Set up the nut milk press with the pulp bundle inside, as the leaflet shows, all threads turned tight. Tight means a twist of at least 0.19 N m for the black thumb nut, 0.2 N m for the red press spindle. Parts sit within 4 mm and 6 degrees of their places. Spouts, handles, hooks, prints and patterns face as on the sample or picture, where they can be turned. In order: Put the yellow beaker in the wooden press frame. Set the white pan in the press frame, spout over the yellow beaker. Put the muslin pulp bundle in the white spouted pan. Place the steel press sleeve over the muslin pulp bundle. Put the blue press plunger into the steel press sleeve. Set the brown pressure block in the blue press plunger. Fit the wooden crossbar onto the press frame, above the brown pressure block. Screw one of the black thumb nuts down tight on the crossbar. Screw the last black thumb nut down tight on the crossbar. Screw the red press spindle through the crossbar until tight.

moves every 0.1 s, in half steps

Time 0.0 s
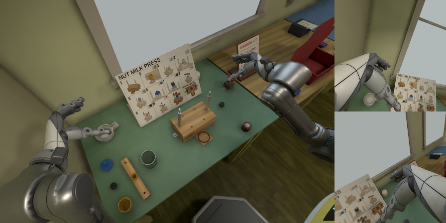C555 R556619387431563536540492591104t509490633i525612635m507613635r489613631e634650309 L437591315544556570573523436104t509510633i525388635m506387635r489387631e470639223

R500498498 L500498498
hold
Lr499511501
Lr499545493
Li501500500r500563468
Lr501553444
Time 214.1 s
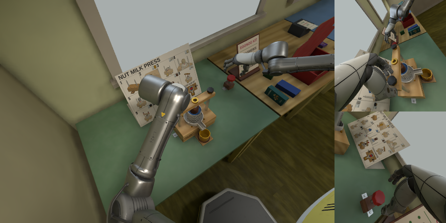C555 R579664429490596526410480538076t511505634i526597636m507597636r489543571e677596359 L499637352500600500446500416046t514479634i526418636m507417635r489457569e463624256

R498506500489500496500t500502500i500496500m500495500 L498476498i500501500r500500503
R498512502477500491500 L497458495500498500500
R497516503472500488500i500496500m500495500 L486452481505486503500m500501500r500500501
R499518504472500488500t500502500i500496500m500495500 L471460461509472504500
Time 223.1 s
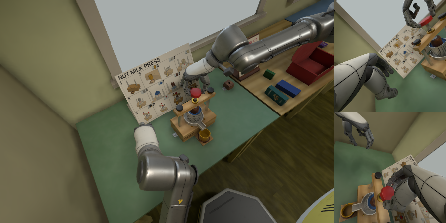C555 R515628364506600496401506514039t513519634i526574636m506574635r489547560e625571377 L469638316483595526529530409044t514479634i526419635m507419636r489457571e481642205

R502510498t499526494
R502510498t499526494
R502506500t499526494
Rt499526494i498487497m500490496
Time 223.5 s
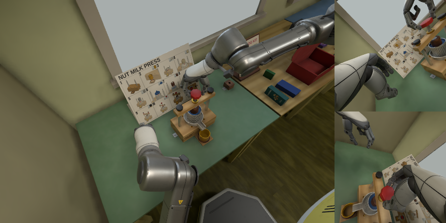C555 R515629364506600496401506514039t513518634i526573635m506573635r489547560e625572377 L469637316483595526529530409044t514479634i526419635m507419636r489457571e481642205

Rt499526494
Rt499527494i498488497
Rt499527494
R503504503500510500500t499527494
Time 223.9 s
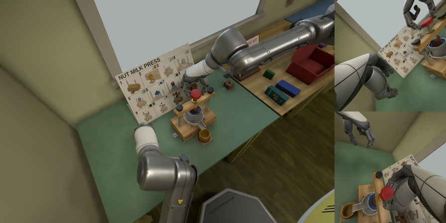C555 R515629364506600496401506515039t513518634i526573636m507573634r489547560e625572377 L469638316483595526529530409044t514479634i526419635m507419636r489457571e481642205

R503504503500524500500t499527494
R503502503500532500500t499527494
R505502503500534500500t499527494
R505502503500534500500t499527494
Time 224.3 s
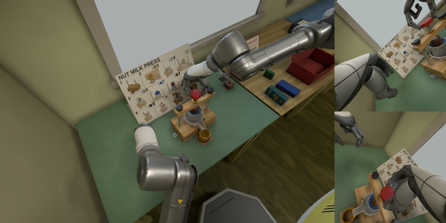C555 R515629364504600494407506536039t513518634i526573636m507573634r489547560e625575376 L469638316483595526529530409044t514479634i526419635m507419636r489457571e481642205

R503502503502534500500t499527494e486510497
R504502501502534500500t499527494
R506502501500536500500t499527494m500491497
R506504501500536498500t499527493
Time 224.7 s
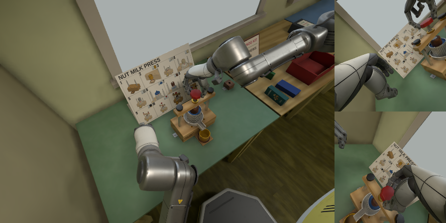C555 R515629364503600493419506558039t513518634i526573636m507573634r489547560e622578376 L469638316483595526529530409044t514479634i526419635m507419636r489457571e481643205

R506504501500536498500t499527493
R506502501500534500500t499527493
R506502501500534500500t499527494
R506502501500534498500t499527494
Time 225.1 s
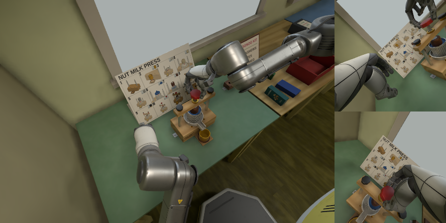C555 R516629365501600493435506576039t513518634i526573636m507573634r489547560e619581374 L469638316483595526529530409044t514479634i526419635m507419636r489457571e481643205

R506502501500536498500t499527494
R504502499500526500500t499527494
Rt499527494
Rt499527494
